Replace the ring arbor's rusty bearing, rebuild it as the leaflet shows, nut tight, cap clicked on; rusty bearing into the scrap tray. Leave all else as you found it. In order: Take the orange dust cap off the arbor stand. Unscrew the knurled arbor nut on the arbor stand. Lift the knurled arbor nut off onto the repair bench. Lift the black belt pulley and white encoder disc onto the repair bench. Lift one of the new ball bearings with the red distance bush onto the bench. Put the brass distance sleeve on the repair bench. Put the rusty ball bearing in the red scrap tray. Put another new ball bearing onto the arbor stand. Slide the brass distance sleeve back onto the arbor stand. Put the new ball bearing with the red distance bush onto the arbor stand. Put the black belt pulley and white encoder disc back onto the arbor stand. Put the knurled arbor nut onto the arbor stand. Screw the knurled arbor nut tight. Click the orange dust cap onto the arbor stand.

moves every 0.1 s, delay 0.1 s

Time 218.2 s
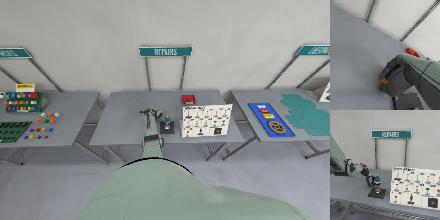C551 R477736412500600500546500589016t520538649i531573650m508573650r487548580e483646305 E482551

R500500500t500507498i499497499m500497499r500500499
Rt502520493i498493496m499492496r500500497
Rt504532488i498488495m499487494r500500496
Rt504532487i498485494m499486493
R500498500i497484494m499485493r500500496
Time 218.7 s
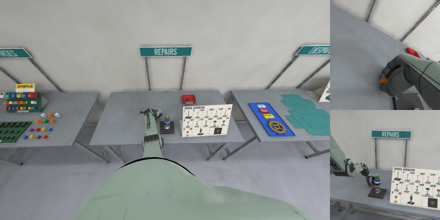C551 R477736412500600500546500589011t520542648i531572650m508572650r487548576e483646305 E482551

R502487499
R504475496500499500500r500500497
R507470493500497500500r500501497
R511470489500495500500
R513469486500494500500t503529488i498483494r500501497
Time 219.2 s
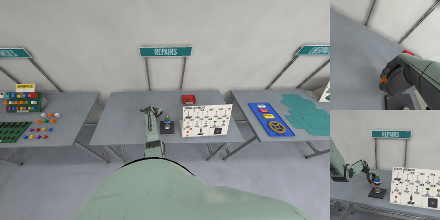C551 R480723409500600500542500591011t520542648i530572650m507572649r487549571e486653296 E482551

R516468484499494500500
R518466483499493500500r500501497
R521463481499492500500
R523459478499491500500
R524457477499491500500t502529488r500502499
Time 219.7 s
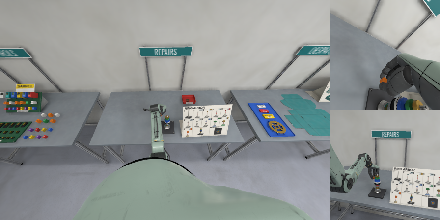C551 R491703399500600500529500596010t520542648i531572650m507572649r487550568e492660283 E482551

R524457476499491500500
R523459477499491500500
R522464479499491500500
R518474483499493500500
R512489489499496500500
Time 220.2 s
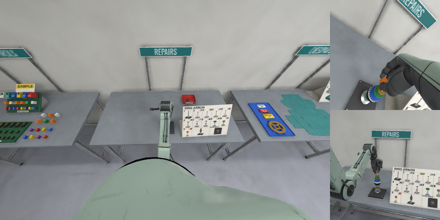C551 R503683387500600501513499599010t520542648i531572650m507572649r487552567e498662278 E482551

R507500494499498500500
R503502498499499500500
R501501500
hold
hold
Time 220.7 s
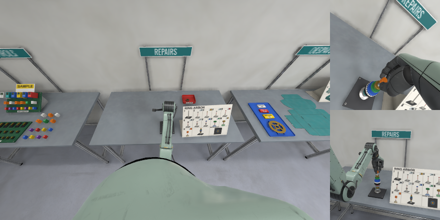C551 R504684385500600500512500599010t520542648i531572650m507572649r487552567e498662277 E482551

hold
R500501498
R500504497
R500505498
R500505499
R500504499
